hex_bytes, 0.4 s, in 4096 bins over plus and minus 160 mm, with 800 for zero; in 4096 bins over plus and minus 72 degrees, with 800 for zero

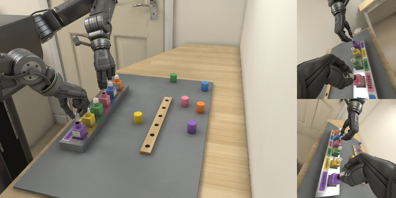R -215 387 590, 0 100 0, 72 0 70, 9, tips 13 30 105, 20 51 105, 5 52 105, -9 36 47, -18 35 43. L -166 387 763, 0 100 -1, -25 1 97, 9, tips 13 -27 104, 20 -48 106, 6 -48 105, -9 -35 48, -18 -35 43. Base. Camera 499, -1 51 86, 100 3 0

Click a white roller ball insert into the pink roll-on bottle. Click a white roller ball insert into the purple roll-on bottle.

8057E9881800800800FFF8008008008008008008008008008008008008008008007EF7E98747F97F4800FFF7ED801801800800800800800800800800800800800800800800800
